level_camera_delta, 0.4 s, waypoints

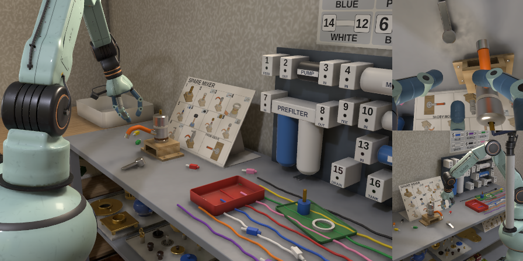R -240 362 1392, 29 95 6, 9 -9 99, 40, tips 0 -28 146, 24 14 146, -24 14 146. Base. Camera 547, 0 29 96, 100 1 0

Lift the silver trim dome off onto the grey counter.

R527464539509546515501t500500500i500500500m501500500 B500500500
